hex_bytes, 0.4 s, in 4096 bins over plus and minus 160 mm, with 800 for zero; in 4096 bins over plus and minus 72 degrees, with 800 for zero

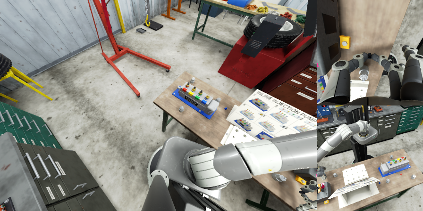R 822 755 -143, -2 100 -4, -56 -5 -83, 8, tips 0 -18 175, 30 97 176, 0 13 177, -30 102 174. Base. Camera 821, 0 87 49, 100 0 0

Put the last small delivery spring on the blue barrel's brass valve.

4217865D18007FD7EAFFF800800800800800800800800800800800800800800800
